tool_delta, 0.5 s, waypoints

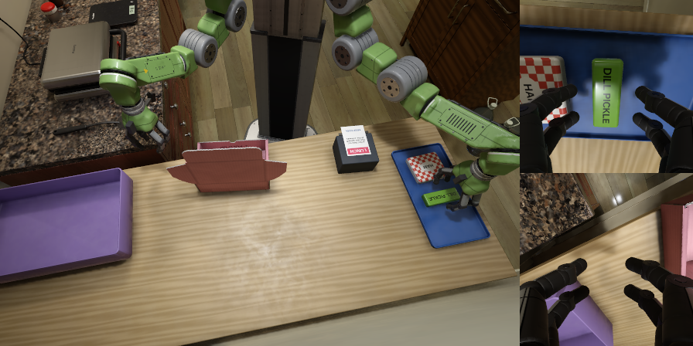R -372 754 473, -4 99 -14, 97 0 -25, 43, tips 19 -29 147, 18 30 147, -18 30 147, -18 -30 146. L 544 841 326, -1 100 0, 21 1 -98, 66, tips 18 41 147, 18 -42 147, -18 -42 147, -18 42 147. Base. Camera 897, -4 90 43, 100 4 0

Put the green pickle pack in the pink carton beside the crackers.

R500500500500500500499t500500500i500500500m500500500r500500500 L499500535500500500482t500490500i500509500m500509500r500491500 B500500500
